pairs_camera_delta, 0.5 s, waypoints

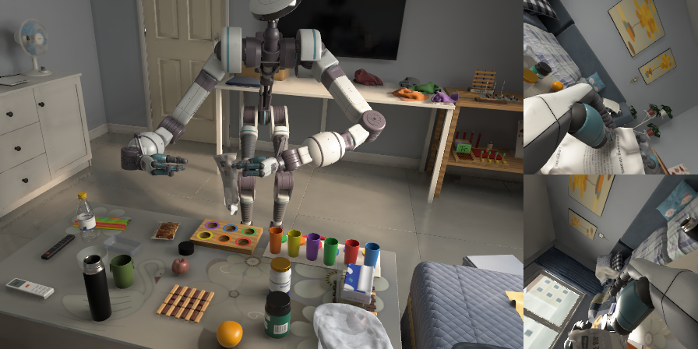R -305 -38 1521, 100 0 3, 2 41 -91, 27, tips 21 25 153, 22 91 155, 9 54 93. L -97 -32 1547, -100 -1 -7, -6 -41 91, 0, tips 17 -48 153, 25 -65 155, 9 -56 79. Camera 967, 3 -91 -41

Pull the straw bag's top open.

R: position x=+36 y=+15 z=+76 rotation rx=-1.5 ry=+15.2 rz=-5.2 grip=+1 thumb thumb_x=+0 thumb_y=-1 thumb_z=+0 index index_x=+0 index_y=+0 index_z=+0 middle middle_x=+0 middle_y=+1 middle_z=+0 | L: position x=+0 y=+0 z=+0 thumb thumb_x=+8 thumb_y=-35 thumb_z=-15 index index_x=+6 index_y=+34 index_z=-18 middle middle_x=+0 middle_y=+0 middle_z=+0
